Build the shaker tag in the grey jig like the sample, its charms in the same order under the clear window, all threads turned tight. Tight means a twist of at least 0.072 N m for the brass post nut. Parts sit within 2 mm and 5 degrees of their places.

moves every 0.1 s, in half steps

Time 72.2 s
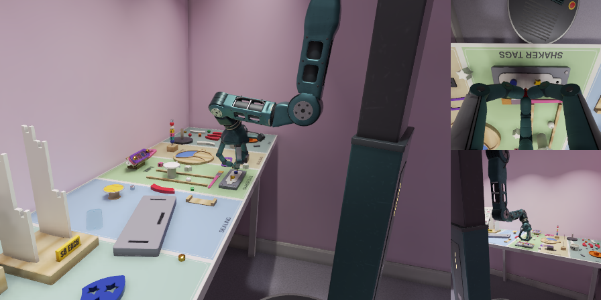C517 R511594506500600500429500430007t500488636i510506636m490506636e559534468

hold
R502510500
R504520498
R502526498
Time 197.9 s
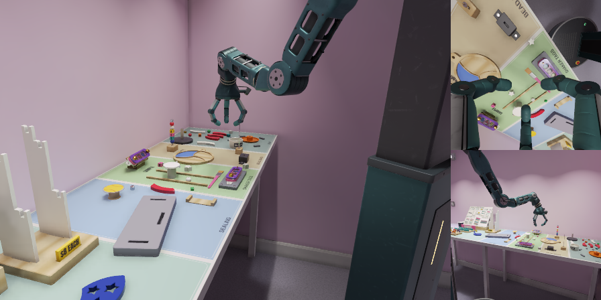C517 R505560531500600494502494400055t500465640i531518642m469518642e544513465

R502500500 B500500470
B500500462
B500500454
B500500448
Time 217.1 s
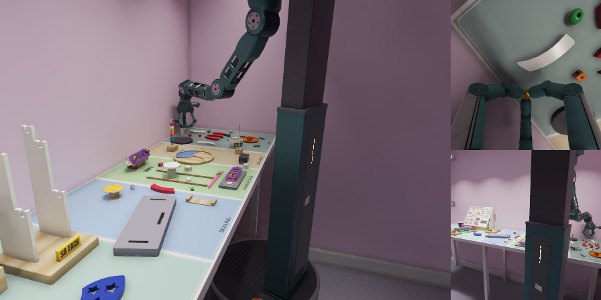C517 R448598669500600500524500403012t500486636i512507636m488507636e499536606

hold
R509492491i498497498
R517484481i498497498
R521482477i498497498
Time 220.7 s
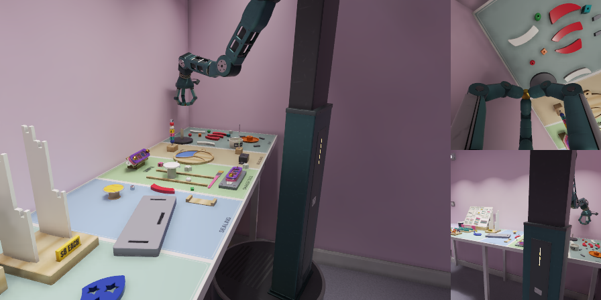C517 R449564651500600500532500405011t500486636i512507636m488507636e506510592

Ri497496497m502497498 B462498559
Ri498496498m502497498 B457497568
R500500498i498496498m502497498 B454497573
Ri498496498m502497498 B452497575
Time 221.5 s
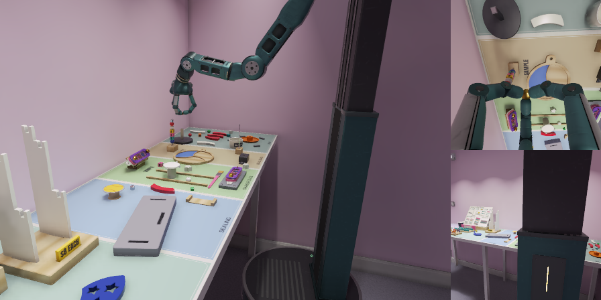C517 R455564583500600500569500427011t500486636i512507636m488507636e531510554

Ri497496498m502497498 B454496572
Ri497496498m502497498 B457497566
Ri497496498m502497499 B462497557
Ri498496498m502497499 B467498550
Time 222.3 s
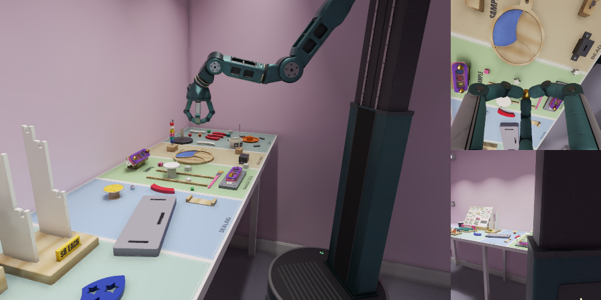C517 R477564541500600500587500451011t500486636i512507636m488507636e558510535

Ri498496498m502497498
Ri498496498m502497498
Ri498496498m502497498
Ri498496498m502497498
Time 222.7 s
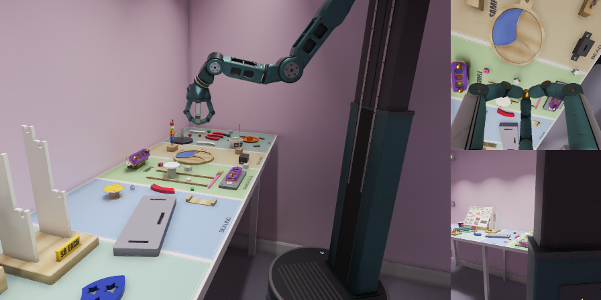C517 R477564541500600500587500451011t500486636i512507636m488507636e558510535

Ri498496498m502497498
Ri498496498m502497498
Ri498496498m502497498
Ri498496498m502497498
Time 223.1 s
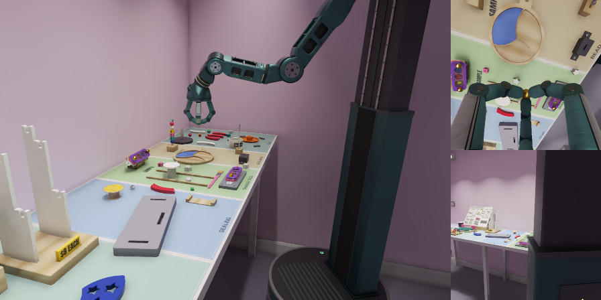C517 R477564540500600500587500451011t500486636i512507636m488507636e558510535

Ri498496497m502497498
Ri498496497m502497498 B500500500
R512508495500496500500i498496498m502497498
R527520486500492500500i498496498m502497498
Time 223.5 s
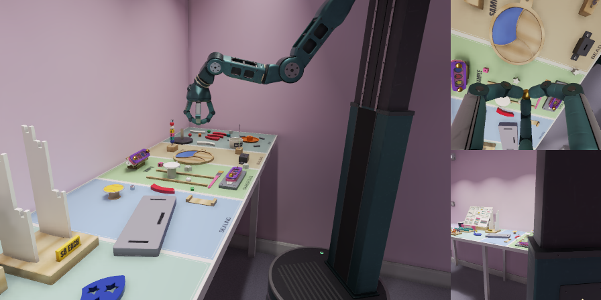C517 R478564540500600500588500452011t500486636i512507635m488507636e559510535

R548538475500486500500i498496498m502497498
R566552464500478500500i497496498m502497498
R583564457500474500500t500502499i498497499m501497499
R589568454500472500500i498497499m501498499
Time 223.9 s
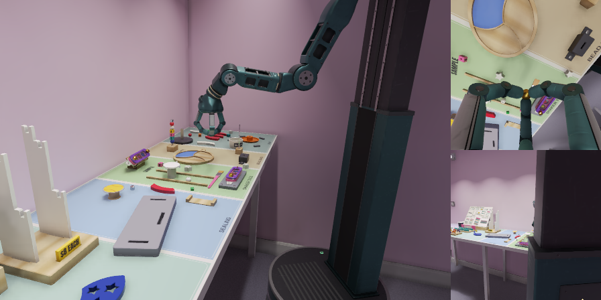C517 R491575532500600500594500466011t500486636i512507636m488507636e573517534

R589570454500472500500i498497499m501498499
R587570453500472500500i498497498m501498499
R577562459498476500500i498497498m501498499
R564552466498480500500i498497498m501498499
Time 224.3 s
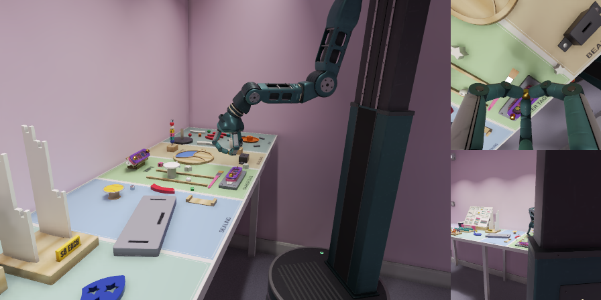C517 R509589523500600500599500485011t500486636i512507636m488507636e590522534

R546536475498484500500i498497499m501497499
R531524484500490500500i498497499m501497499
R515512491500496500500i498497498m501497498
R506506496i498497498m502497498
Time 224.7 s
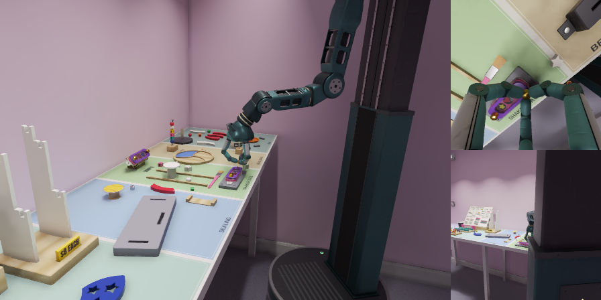C517 R516595518499600500600501493012t500486636i512507636m488507636e596523535

Ri498497498m502497499
Ri498497498m502497499
Ri498497498m502497499
Ri498497498m502497498
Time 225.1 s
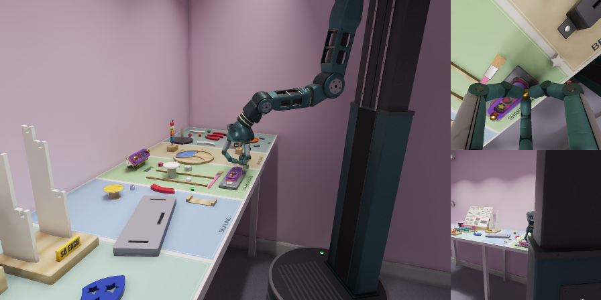C517 R516595518500600500600500493011t500486636i512507636m488507636e596523535

R500500500i498497498m502497498
Ri498497498m502497498
Ri498497498m501497498
Ri498497498m501497498
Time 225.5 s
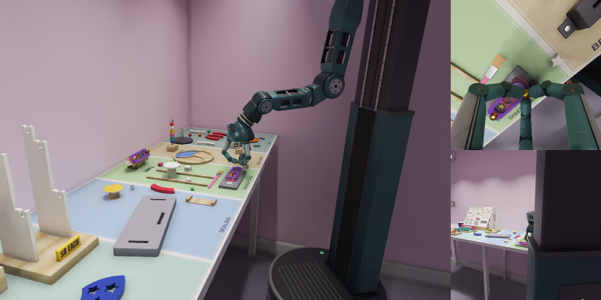C517 R516595518500600500600500493011t500486636i512507636m488507636e596523535

Ri498497498m501497498
R498502498i498497498m501497499
R494504496i498497498m501497499
R490506493500498498500i498497498m501497499
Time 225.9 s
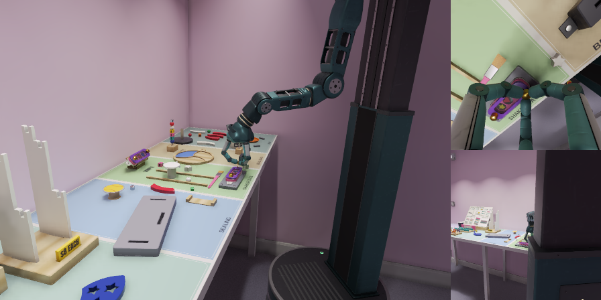C517 R516596518500600500600500493011t500486636i512507636m488507636e595523535

R490508493i498497498m502497498
R494510496500500500500i498497498m502497498
R498512498i498497498m502497498
R500508500i498497498m502497499
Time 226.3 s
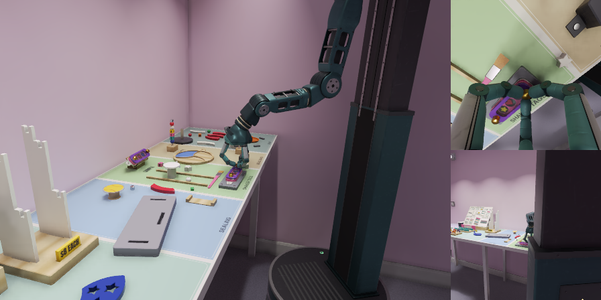C517 R515598517500600500600500493011t500486636i512507636m488507636e593522534

Ri497497498m502497499
Ri497496498m502497499
Ri497496498m502497498
R500502500i497496498m502497498
Ri498496498m502497498
Ri498496498m502497499
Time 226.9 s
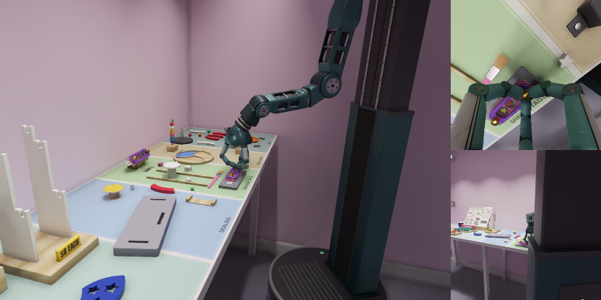C517 R515598517500600500600500493011t500486636i512507636m488507636e593522534

Ri497496498m502497499
Ri497496498m502497499
R500500500500508500500i497496498m502497498
R500500500500528500500i498496498m502497498
R500502500500552500500i498496498m502497498
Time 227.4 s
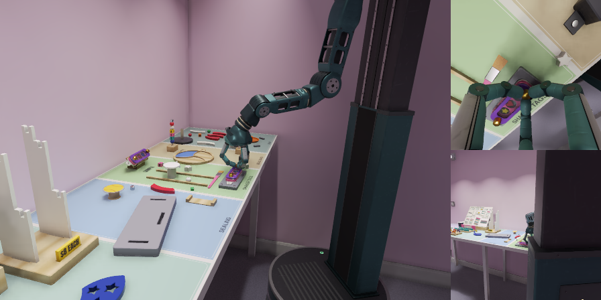C517 R515598517500600500599500485011t500486636i512507636m488507636e592522534

R500502500500578500500i498496497m502497498
R500502500500598498500t500503498i498496497m502497498
R500502498500610500500i498496498m502497498
R500502498500616500500t500502499i498497499m502497499
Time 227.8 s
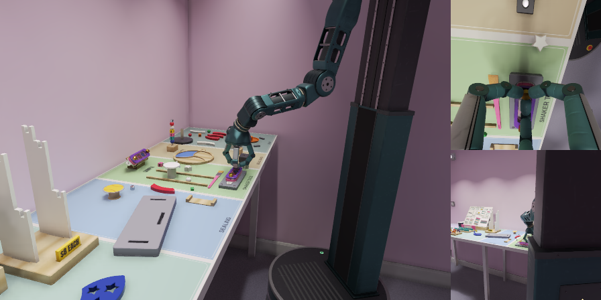C517 R515599517500600499568499426011t500486635i512507635m488507635e584520529

R500500498500618500500i498496498m502497498
R500500498500618498500i498496498m501497499
R498502498500618498500i498496498m502497498
R498502498500618498500i498497499m501497499
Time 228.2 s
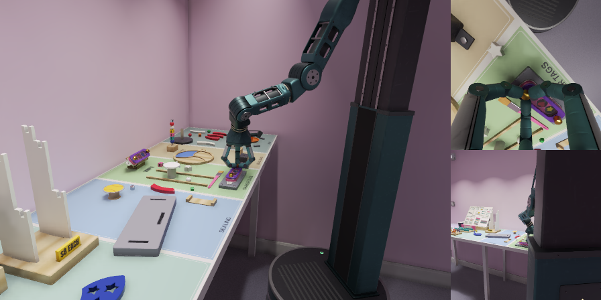C517 R515599517500600499487499401011t500486636i512507635m488507635e568514523

R498502500500618500500i498496499m501497499
R498500500500618500500i498496499m501497499
R498500498498620500500i498496498m501497499
R498502498498620500500t500503499i498496498m501497499
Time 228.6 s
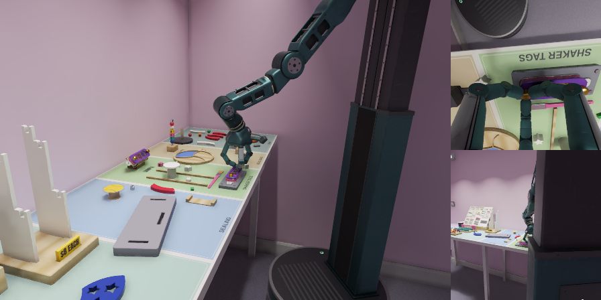C517 R515599517499600501416499446011t500486636i512507636m488507636e553505523

R498502500498618500500i498497498m502496499
R498500500498618500500t500502499i498497499m502496499
R500502500498618500500i498497499m502496499
R500502500498618500500t500503498i498497498m502496498
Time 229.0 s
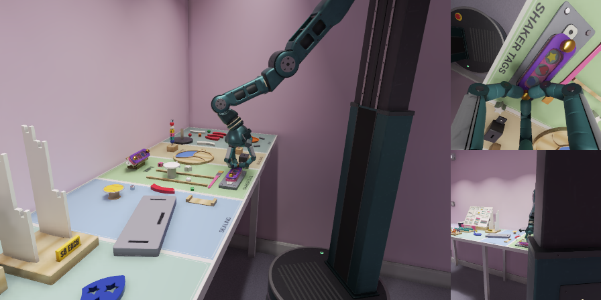C517 R514599517500600501405499530011t500486636i512507636m488507636e553506530

R500502500498620502500i498497498m502496498
R500502500498620502500i498497498m502496498
R500502500500620502500i498497498m502496498
R500502500500620502500i498497499m502496499
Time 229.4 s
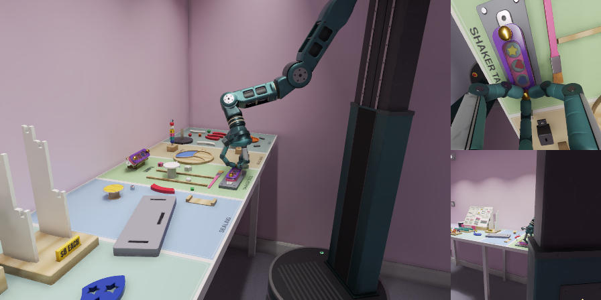C517 R515599517501600501462499592011t500486635i512507635m488507636e568515536

R500502500500620502500i498497499m502496499
R500502500500618502500i498497499m502496499
R500502500500616504500i498496498m502496498
R500502500502612504500i498496498m502496498
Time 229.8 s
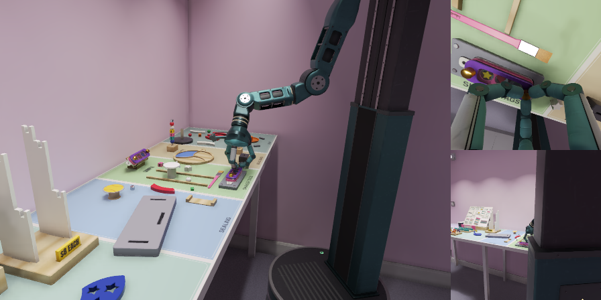C517 R515599517502600500546499589011t500487635i512507636m488507636e585521536

R500500500502600504500t500502499i498496498m502497498
R500500500502586502500i498496498m501497498
R500502500500574502500i498496498m501497499
R498500500500548504500i498496498m501497499
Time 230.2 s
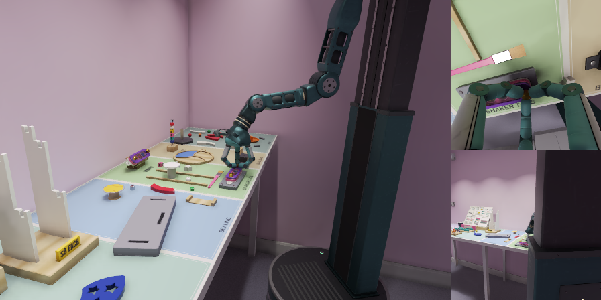C517 R515599517502600500591498542011t500486635i512507636m488507635e592522535

R500500500i498496499m501497499
Ri498496498m502497498
Ri498496498m502497498
Ri498497498m501497499
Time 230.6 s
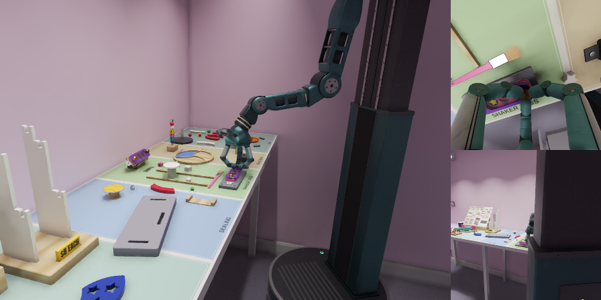C517 R515599517500600500594500535011t500486635i512507636m488507635e593522535

Rt500501500i499499500m500499500
R500500500502498500500t500499500i500500501m499500500
R500500502500494500500i501501500
R500498500500490500500t500498500i502501500m498501500
R500498500500478500500t500498500
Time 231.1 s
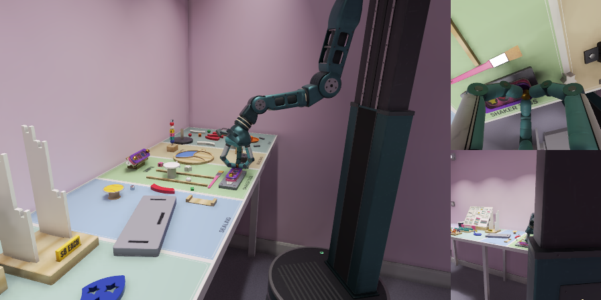C517 R515599517500600500592500538014t500485636i514508636m487508636e593522535

R500500500500462500500
R500500502500440500500
R498500502500420500500
R496500502500404500500t500499500i501500500m499501500
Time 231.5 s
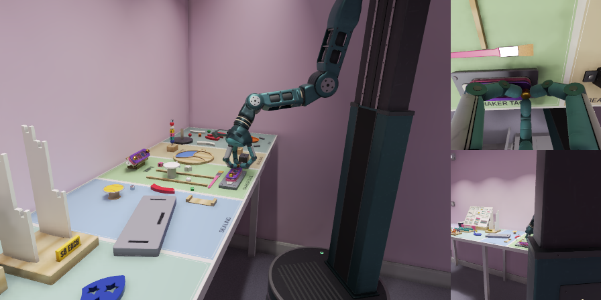C517 R515599517501600501569499573017t500483636i514508636m486508636e589522536

R498500500500394500500
R498498500500390500500
R498498500500388500500m499500501
R498500500500388500500t500500501
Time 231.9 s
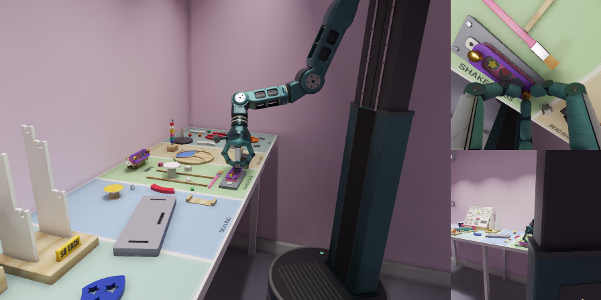C517 R515599517500600501496499600018t500482636i515509636m485509636e576518536

R498500500500388500500
R500500500500388498500
R500500500500388498500
R500500500500388498500
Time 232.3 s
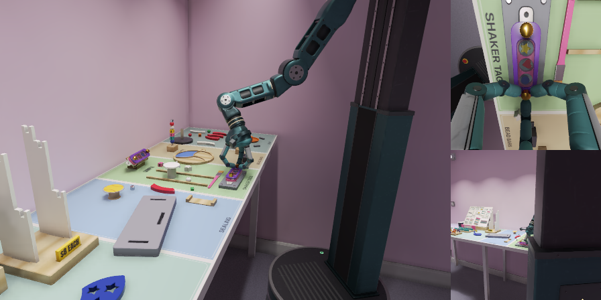C517 R515599517499600500423499564019t500482637i515509636m484509637e560511534

R500498500500388500500
R500498498500388500500
R500498498500388500500
R500498498500388500500
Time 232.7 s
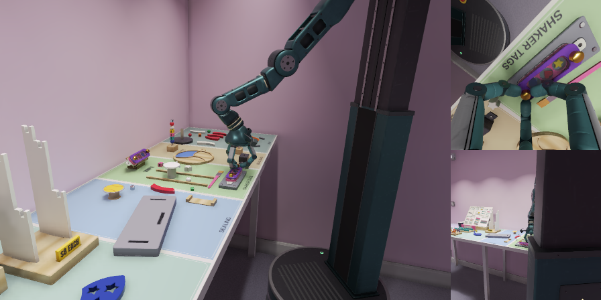C517 R514599517499600499401499487019t500482637i515509636m484509637e551504526

R500500500502388500500
R500500500502388500500
R500500500500388500500
R502500500500390500500
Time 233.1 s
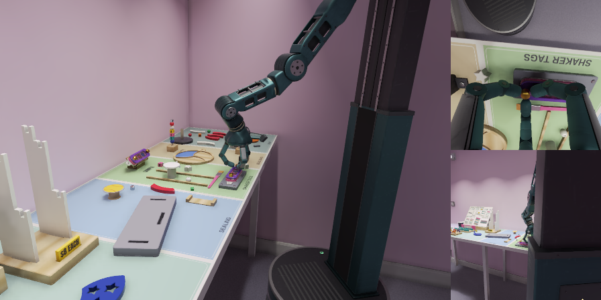C517 R514599517500600499443499418019t500482637i515509636m484509637e559508522

R502500500502390500500
R502500500502388502500
R502500500500388502500
R502502500500388500500
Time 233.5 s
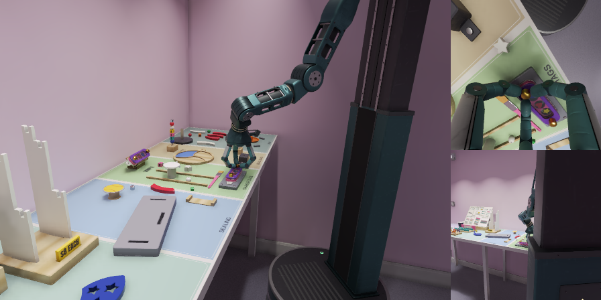C517 R514599517500600500512500401019t500482637i515509636m484509637e575517525

R502502500500388500500
R502500500500388500500
R502500502500388500500
R500500502500394500500
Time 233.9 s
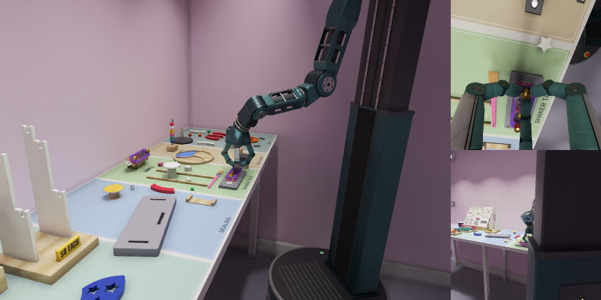C517 R515599517501600500587499451019t500482637i515509636m484509637e588521531

R500500500498408502500
R500500500498418502500
R500502502500440502500
R498500502500472502500
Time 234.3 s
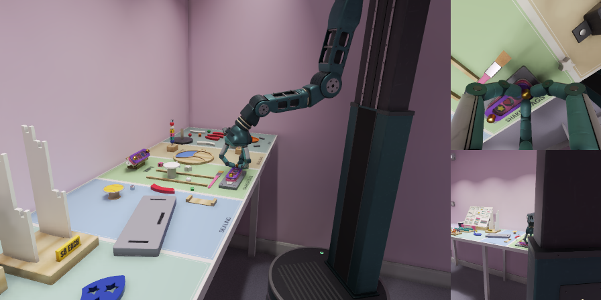C517 R515599517500600500600500507019t500482637i515509636m484509637e593522535

hold
hold
hold
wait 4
R502502500t500504500i497498500m503498500
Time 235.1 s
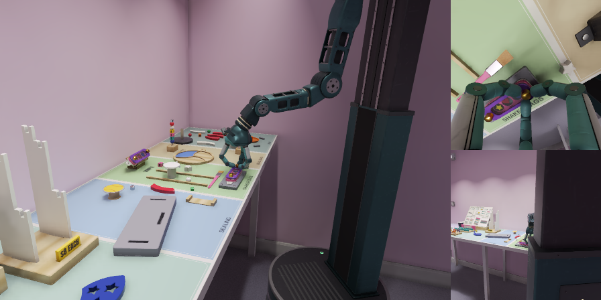C517 R515599517500600500599500510019t500482637i515509636m484509637e593522535

R502502500500502500500t500505500i496498500m505497500
R502500500500506500500t500505500i496498500
R502500498500512500500t500499500i496497500m505497500
R502502500500526500500t500501498i498499498m502499498
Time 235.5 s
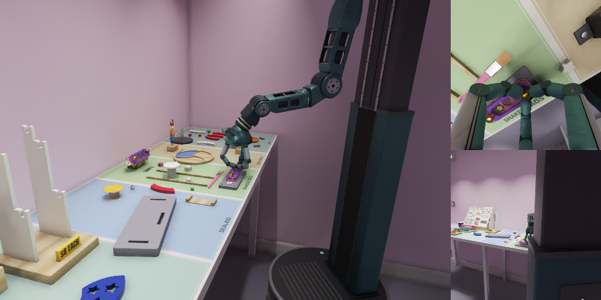C517 R515599517500600500600500506012t500485638i513507637m488507638e594522535

R502502500500544498500t500504497i495497496m504498496
R500502498500566498500t500505497i496498496
R500502498500584500500
R500500498500596500500m503498498
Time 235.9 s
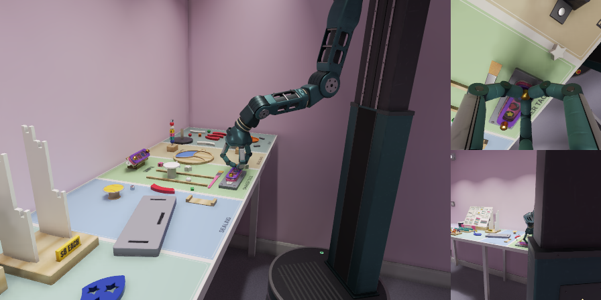C517 R515599517501600500592499461011t500485636i512507636m489506636e590522532

R500500498500606500500
R500500498502612500500
R500500498502612500500
R500500498500612500500
